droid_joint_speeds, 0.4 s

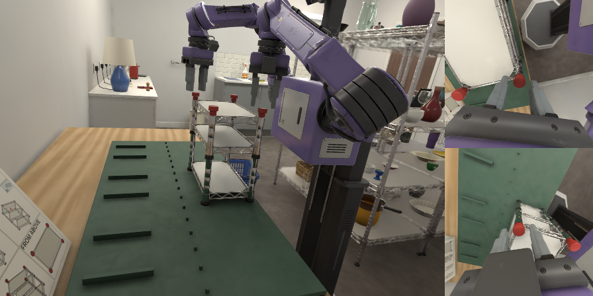R joints 162 -1 33 86 19 -94 117, 464 -45 308, 0 0 -100, -82 -57 0, 42. L joints 110 57 115 127 10 -152 -145, 307 184 307, 0 0 -100, -94 33 0, 42. Torso joints 672. Base. Camera 557 860 407, -21 -93 -32, -98 19 10

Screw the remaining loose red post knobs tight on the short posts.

[0.15, 0.50, -0.08, 0.29, -0.27, -0.11, -0.05, 0.55, 0.46, 0.34, -0.55, -0.30, 0.15, -0.30, -0.01, 0.56, 0.000, 0.000, 0.000, 0.000]
